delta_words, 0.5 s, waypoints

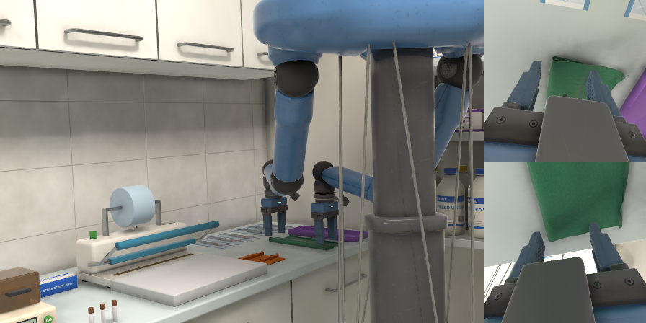R 267 381 1846, 0 100 0, 68 0 73, 64. L 104 380 1998, -1 100 0, 68 1 73, 64. Base. Camera 418, 0 6 100, 100 4 0

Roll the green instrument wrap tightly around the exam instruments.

R right 1 down 24 near 3 tipaway 0 L right 1 down 25 away 5
